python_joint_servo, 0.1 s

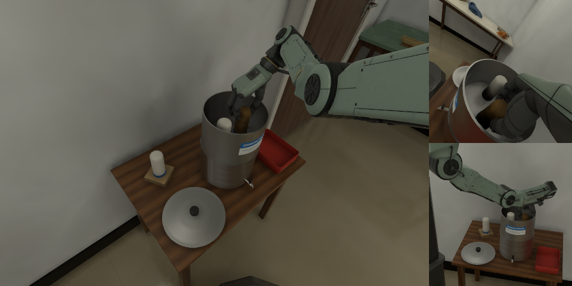R joints 14 45 41 34 -102 -112, 672 -38 912, 0 0 -100, -19 98 0, 40, tips 19 26 148, 31 85 150, 8 85 150, -13 51 68. Torso joints 744. Base. Camera 101 247 1434, 64 -21 -74, -23 -97 7
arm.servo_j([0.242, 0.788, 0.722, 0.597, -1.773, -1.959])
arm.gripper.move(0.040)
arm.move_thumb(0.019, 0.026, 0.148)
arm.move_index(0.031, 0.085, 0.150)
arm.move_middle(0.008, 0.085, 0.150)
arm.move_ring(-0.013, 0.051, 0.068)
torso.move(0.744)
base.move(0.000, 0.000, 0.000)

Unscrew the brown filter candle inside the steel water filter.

arm.servo_j([0.220, 0.894, 0.511, 0.535, -1.768, -2.144])
arm.gripper.move(0.025)
arm.move_thumb(0.023, 0.059, 0.138)
arm.move_index(0.029, 0.068, 0.145)
arm.move_middle(0.008, 0.069, 0.145)
arm.move_ring(-0.013, 0.052, 0.067)
